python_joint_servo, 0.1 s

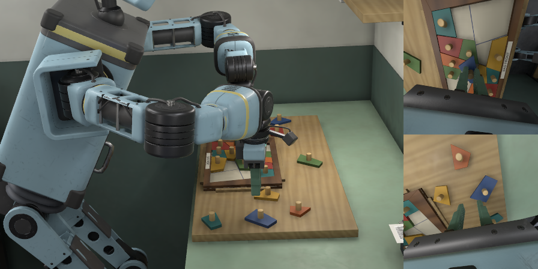R joints 120 58 -101 116 -92 82 -112, 450 -273 89, 0 0 -100, -16 -99 0, 30. L joints 118 16 -98 103 89 -82 -20, 439 15 92, 1 0 -100, -96 30 -1, 13. Torso joints 405. Base. Camera 324 -1715 799, 0 93 -37, 100 -2 -6
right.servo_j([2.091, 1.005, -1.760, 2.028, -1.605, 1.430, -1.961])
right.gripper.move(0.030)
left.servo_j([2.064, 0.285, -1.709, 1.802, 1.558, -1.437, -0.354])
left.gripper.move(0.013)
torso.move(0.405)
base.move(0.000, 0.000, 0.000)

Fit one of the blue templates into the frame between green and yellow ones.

right.servo_j([2.080, 1.075, -1.765, 1.991, -1.612, 1.422, -2.271])
left.servo_j([2.062, 0.223, -1.725, 1.843, 1.546, -1.420, -0.496])
left.gripper.move(0.006)
torso.move(0.404)
